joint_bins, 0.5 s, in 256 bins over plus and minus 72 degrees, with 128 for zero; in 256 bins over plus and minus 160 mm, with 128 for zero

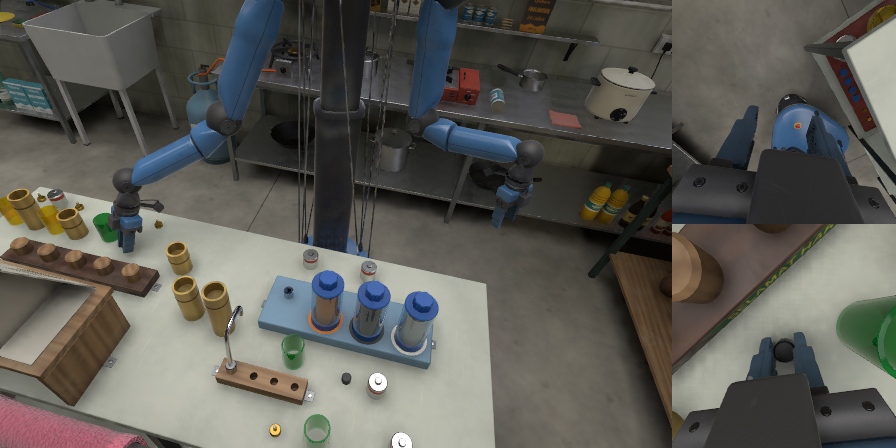R joints 73 18 52 10 -52 -27, 256 -689 19, 22 -27 -94, -77 -64 0, 23. L joints 43 -3 106 2 -98 -17, 341 451 151, 8 3 -100, 43 -90 0, 56. Torso joints 841. Base. Camera 1099 -192 925, -70 12 -70, 12 99 6

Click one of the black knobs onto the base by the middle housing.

121 114 163 124 107 139 0 128 128 128 128 128 128 151 128 128 128 128
